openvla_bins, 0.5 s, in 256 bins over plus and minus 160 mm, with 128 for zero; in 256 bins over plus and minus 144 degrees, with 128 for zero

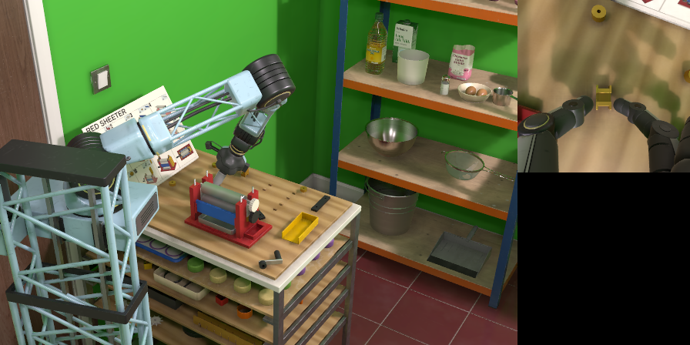R -151 42 2496, -43 65 62, 30 -54 78, 29, tips 0 -27 176, 30 125 157, 0 25 178, -30 125 157. Base. Camera 1347, 0 -86 -51

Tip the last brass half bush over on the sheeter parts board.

128 128 128 128 128 128 9 128 132 128 128 128 128 128 127 128 128 128 128 128 128 128
